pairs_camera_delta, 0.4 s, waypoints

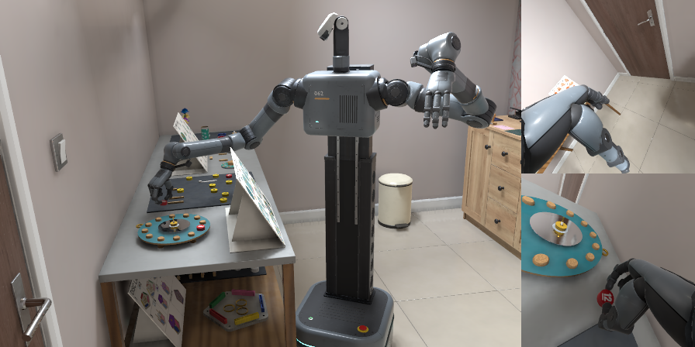R -406 119 1948, 5 95 31, -63 27 -73, 12, tips 16 25 108, 26 65 109, 6 44 67, -13 42 60. L 496 -158 1354, 5 95 30, 39 -30 87, 96, tips 17 13 122, 29 -106 123, 6 -107 125, -18 -107 121. Base. Camera 736, -5 -95 -30

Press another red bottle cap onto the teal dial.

R: position x=-20 y=+27 z=-81 rotation rx=+0.1 ry=+0.4 rz=+0.7 grip=-12 thumb thumb_x=+3 thumb_y=+16 thumb_z=-7 index index_x=-1 index_y=-16 index_z=-9 middle middle_x=+0 middle_y=+1 middle_z=-2 ring ring_x=+0 ring_y=+1 ring_z=-1 | L: position x=+1 y=+0 z=+0 | base forward=+0 left=+0 turn_left=+0.0
